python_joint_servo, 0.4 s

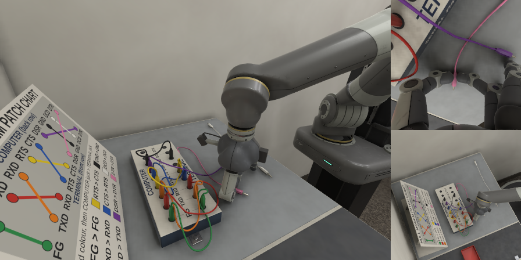R joints -67 41 -69 104 15 79 96, 548 131 828, -4 -6 -100, -69 -72 7, 4, tips 0 -17 157, 30 111 168, 0 11 159, -30 110 168. Torso joints 570. Base. Camera 766 480 1213, -26 -85 -46, -96 29 1
arm.servo_j([-1.171, 0.710, -1.206, 1.821, 0.268, 1.379, 1.683])
arm.gripper.move(0.004)
arm.move_thumb(0.000, -0.017, 0.157)
arm.move_index(0.030, 0.111, 0.168)
arm.move_middle(0.000, 0.011, 0.159)
arm.move_ring(-0.030, 0.110, 0.168)
torso.move(0.570)
base.move(0.000, 0.000, 0.000)

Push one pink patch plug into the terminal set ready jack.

arm.servo_j([-1.366, 0.651, -1.316, 1.802, 0.167, 1.503, 1.781])
arm.gripper.move(0.000)
arm.move_thumb(0.000, -0.014, 0.156)
arm.move_index(0.030, 0.117, 0.164)
arm.move_middle(0.000, 0.008, 0.158)
arm.move_ring(-0.030, 0.115, 0.165)
